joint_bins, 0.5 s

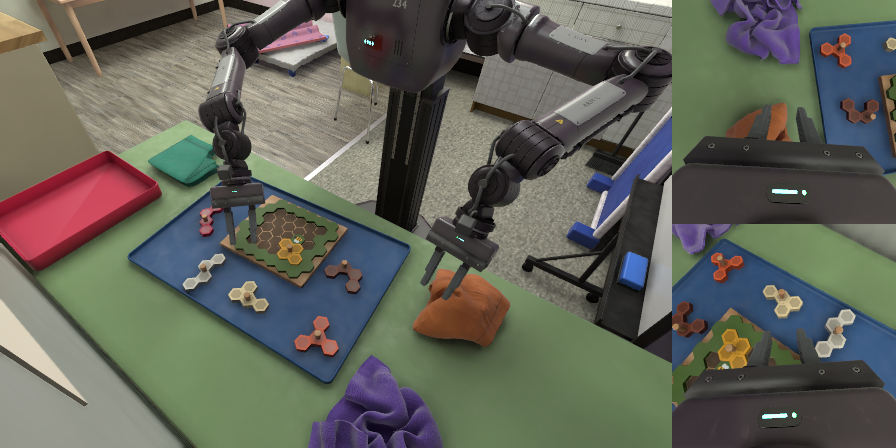R joints 64 26 -76 73 -41 -14 -108, 658 3 89, 45 50 -74, 73 -68 -1, 36. L joints 49 85 -59 107 -50 -14 -79, 528 412 135, 53 -3 -85, -6 -100 0, 36. Torso joints 699. Base. Camera 950 504 710, -54 -43 -73, -63 78 1

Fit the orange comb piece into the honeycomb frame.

122 121 133 108 145 86 162 83 133 54 123 94 134 63 143 84 128 128 128 128
